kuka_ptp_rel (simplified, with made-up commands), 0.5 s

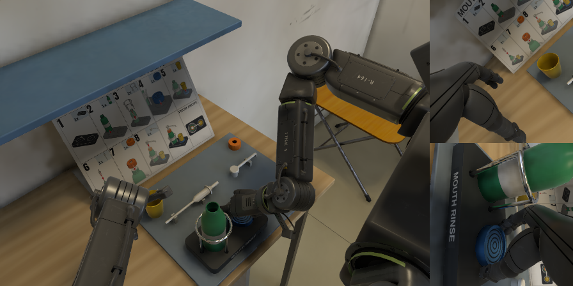R joints 97 9 -128 127 31 -80 90, 395 -5 49, 27 -34 -90, 78 63 0, 63, tips 14 2 105, 19 80 107, 5 77 106, -9 36 47, -18 35 43. L joints 116 61 -122 115 70 -49 50, 532 233 183, 0 0 -100, -97 23 0, 78, tips 13 6 105, 20 -85 106, 5 -84 105, -9 -33 55, -18 -33 50. Torso joints 700. Base. Camera 121 422 800, 46 -55 -70, -78 -62 -3

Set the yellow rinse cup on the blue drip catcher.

R: PTP_REL {A1 0.95, A2 0.46, A3 0.70, A4 0.59, A5 0.96, A6 0.09, A7 -0.51}
R: GRIP(72.4)
R: SET_thumb({thumb_x -1.1, thumb_y -3.5, thumb_z 0.0})
R: SET_index({index_x 0.0, index_y 3.3, index_z -1.4})
R: SET_middle({middle_x 0.0, middle_y 3.4, middle_z 0.0})
R: SET_ring({ring_x 0.2, ring_y -1.7, ring_z 6.7})
R: SET_little({little_x -0.2, little_y -0.6, little_z 4.9})
